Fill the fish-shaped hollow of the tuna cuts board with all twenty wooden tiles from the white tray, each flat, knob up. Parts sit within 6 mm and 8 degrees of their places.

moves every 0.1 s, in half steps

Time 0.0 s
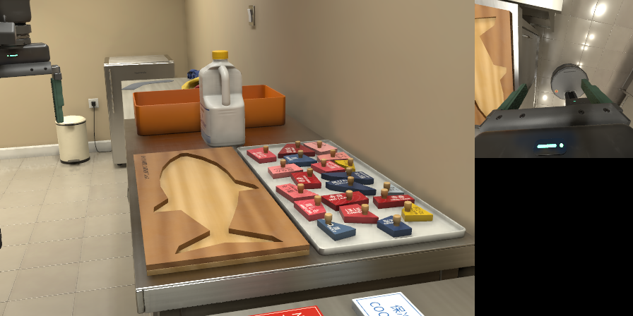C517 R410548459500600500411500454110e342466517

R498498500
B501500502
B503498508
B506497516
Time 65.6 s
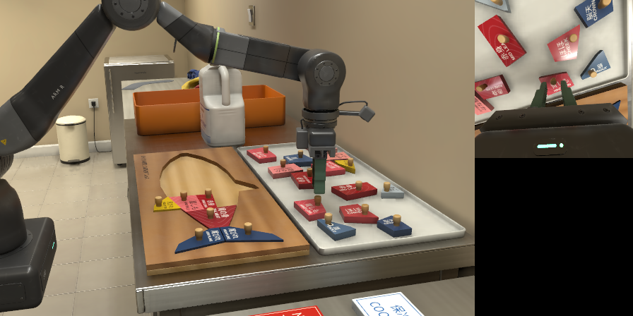C517 R539590490500600500495500400027e452499497

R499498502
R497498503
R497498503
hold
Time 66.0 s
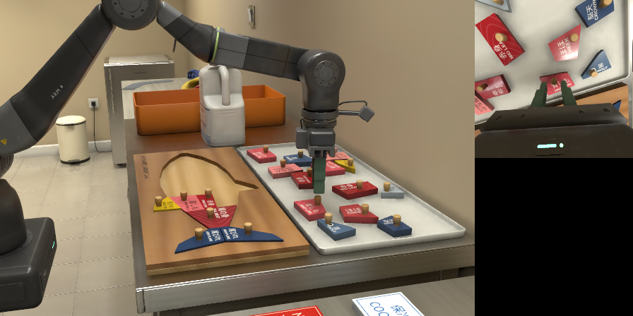C517 R539590491500600500495500400027e452499497

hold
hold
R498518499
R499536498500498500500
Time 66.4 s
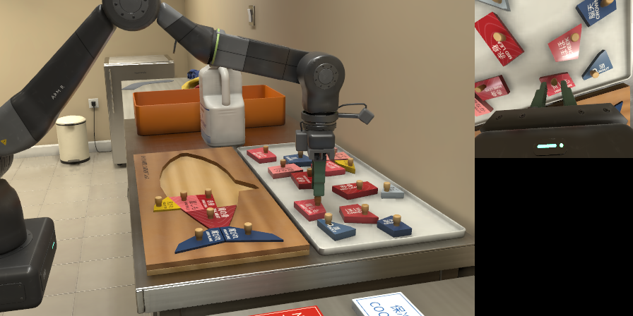C517 R539593491500600500495500400027e452499497

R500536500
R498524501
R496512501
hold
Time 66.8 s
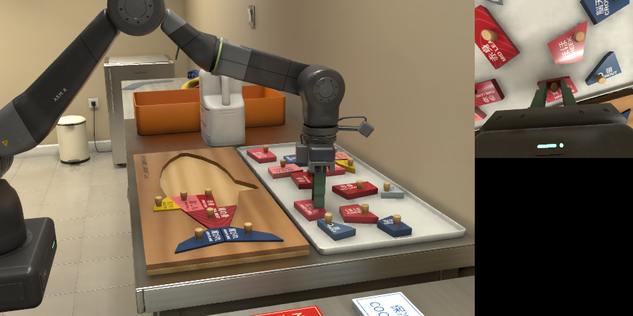C517 R539598491500600500496500400027e454501497

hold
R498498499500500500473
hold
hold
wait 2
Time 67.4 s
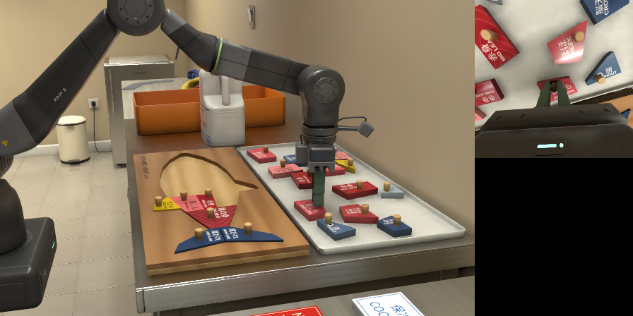C517 R539598491500600500496500400012e454501497

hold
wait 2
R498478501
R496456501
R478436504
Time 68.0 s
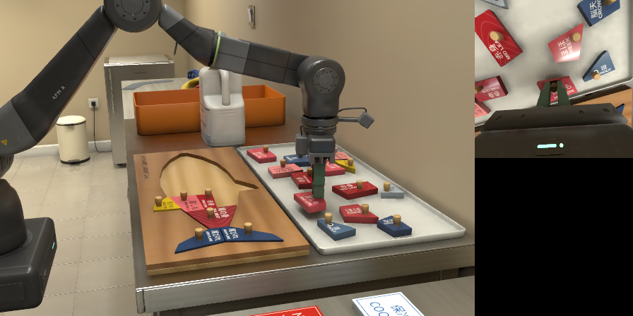C517 R538592491500600500496500400012e453500497

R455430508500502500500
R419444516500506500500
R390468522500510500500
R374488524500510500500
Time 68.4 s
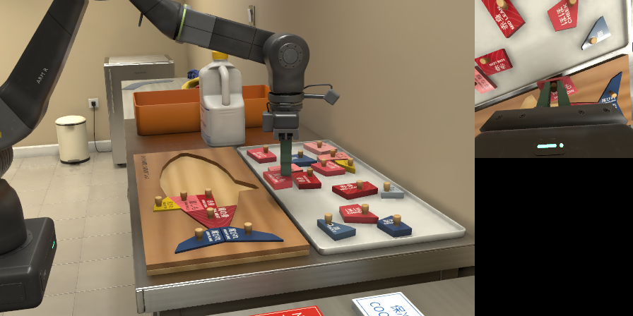C517 R520582494501600500491500400012e438486497

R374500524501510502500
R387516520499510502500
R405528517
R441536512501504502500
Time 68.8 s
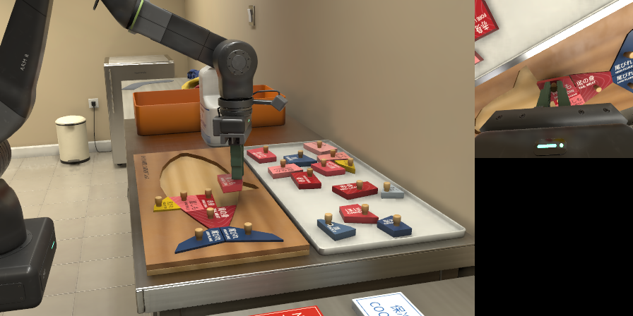C517 R497587499500600499486500401012e422475498

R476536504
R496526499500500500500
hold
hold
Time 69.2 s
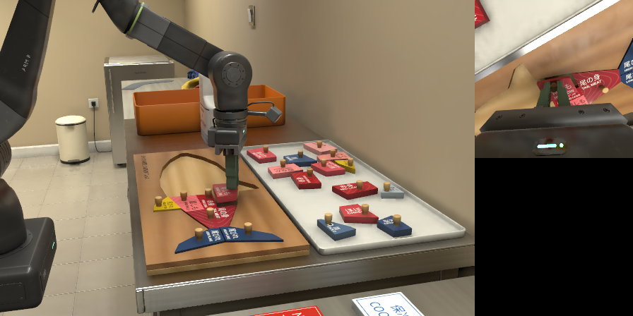C517 R496591499500600500485500401012e423476499

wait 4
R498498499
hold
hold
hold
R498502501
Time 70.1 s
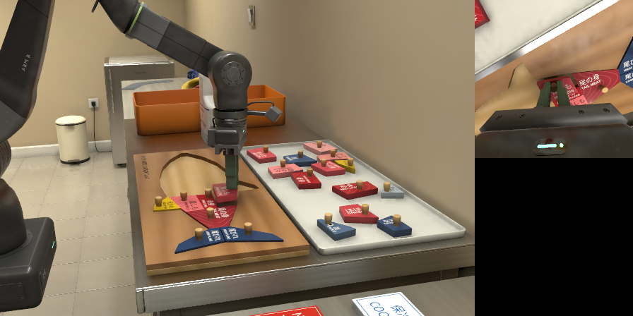C517 R496591499500600500485500401012e423476499

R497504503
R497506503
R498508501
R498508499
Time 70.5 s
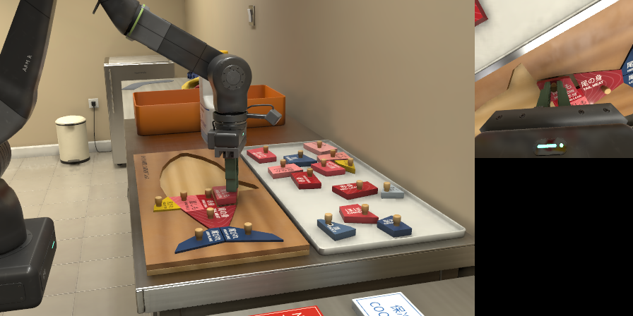C517 R496593499500600500485500401012e423476499

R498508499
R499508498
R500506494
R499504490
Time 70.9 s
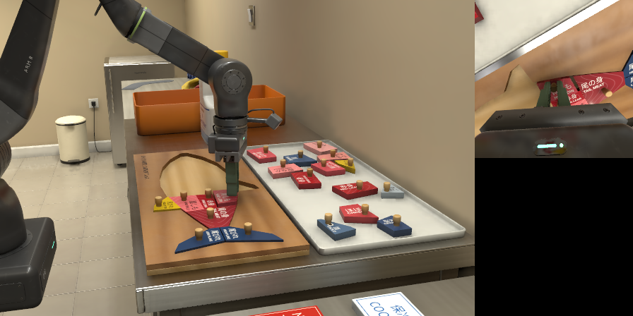C517 R496595498500600500485500401012e425477499

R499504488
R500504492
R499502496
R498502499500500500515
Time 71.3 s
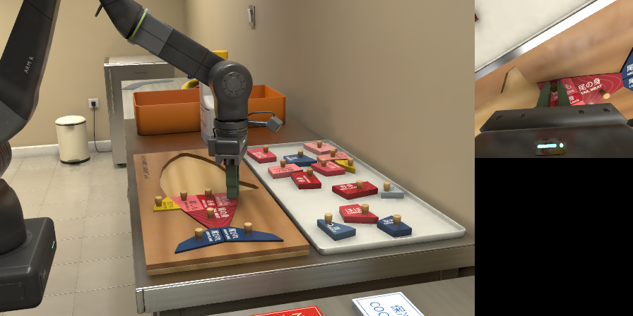C517 R496596497500600500485500401012e425477499

hold
hold
hold
hold
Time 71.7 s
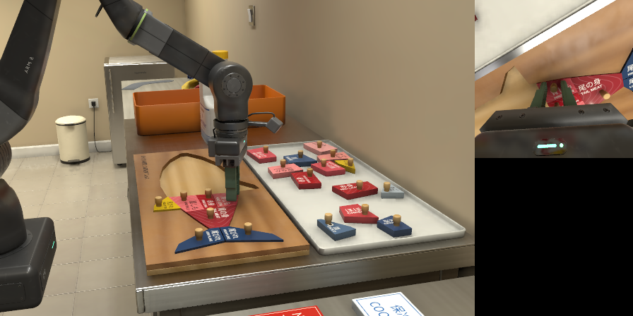C517 R496596497500600500485500401027e425478499

R498498501
hold
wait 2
R498480501
R502462499
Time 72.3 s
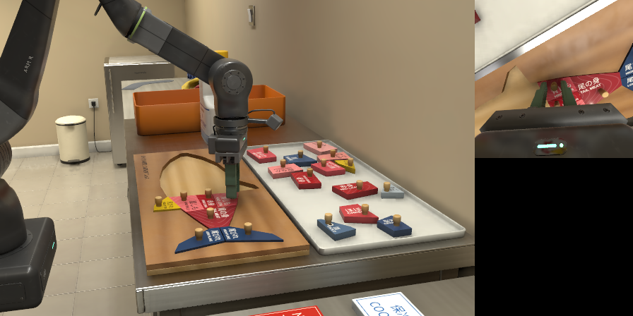C517 R496593497500600500485500401027e425477499

R521450503
R545450506501498498500
R578464512500494492500
R601480514498488486500
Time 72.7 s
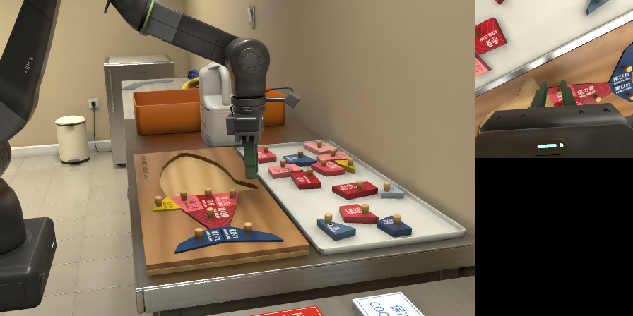C517 R509585499504600500488500401027e426478499

R614494517497484482500
R616498516499482480500
R617498518500482477500
R616498516500480477500
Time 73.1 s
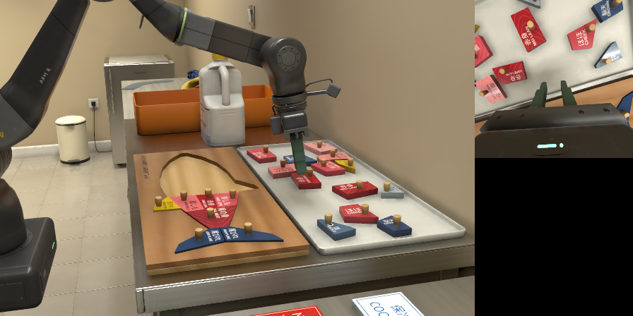C517 R535584503518598500501500400027e438486501

R616498516500480477500
R618500516502480477500
R616500516504482476500
R614502517504482478500
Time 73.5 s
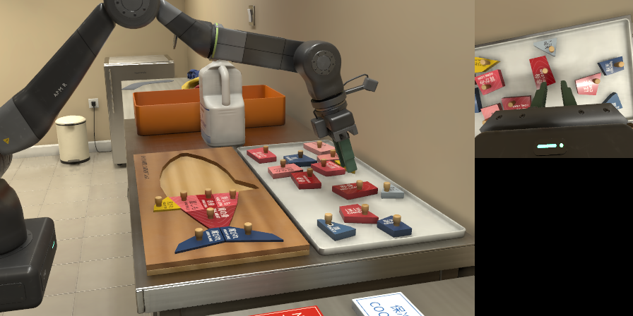C517 R560584506533594506516500401027e451498503

R607508514504486482500
R592516512503492487500
R565522509500496492500
R537522507501498496500
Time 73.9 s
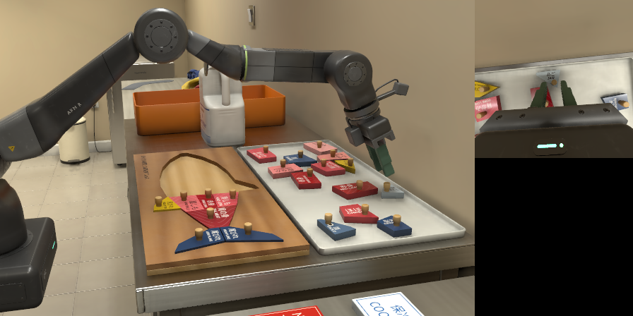C517 R577588509539592508521500402027e462514504

R515512502
R502502499
hold
hold
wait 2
